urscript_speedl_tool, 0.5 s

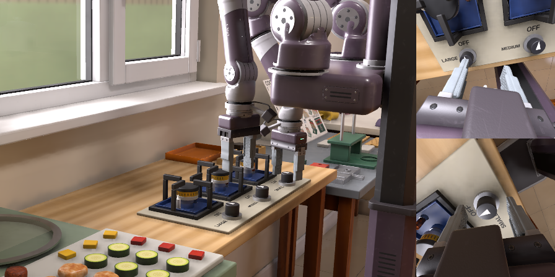R 239 473 1815, 1 100 0, 65 -1 -76, 70. L 85 388 1559, 1 100 0, 78 -1 63, 57. Base. Camera 514, 1 21 98, 100 -3 0

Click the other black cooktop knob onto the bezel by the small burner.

speedl(in_tool([0.030, -0.047, -0.144, 0.00, 0.00, -0.40]), a=5) # right
rq_move(65) # right
speedl(in_tool([0.000, 0.000, 0.001, 0.00, 0.00, 0.00]), a=5) # left
rq_move(100) # left
set_base([0.000, 0.000, 0.000])
